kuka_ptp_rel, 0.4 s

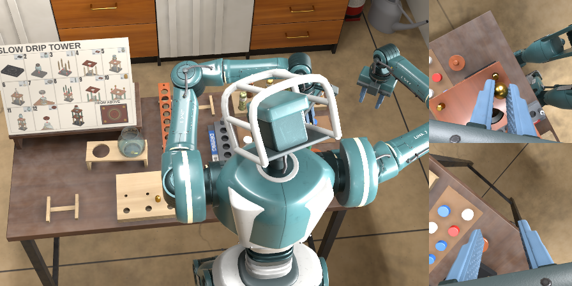R joints 109 72 -114 97 -85 84 -121, 439 -418 220, -1 0 -100, -58 -81 0, 44. L joints 100 -5 -80 92 -70 84 -32, 283 -162 334, -20 -23 -95, -75 66 0, 16. Torso joints 413. Base. Camera -739 278 1708, 58 -9 -81, -12 -99 3

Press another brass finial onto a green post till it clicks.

R: PTP_REL {A1 -0.02, A2 0.03, A3 0.00, A4 -0.03, A5 0.01, A6 -0.02, A7 -0.06}
L: PTP_REL {A1 0.07, A2 -1.45, A3 -0.17, A4 -1.40, A5 -0.18, A6 -0.15, A7 -0.01}
L: GRIP(0.0)
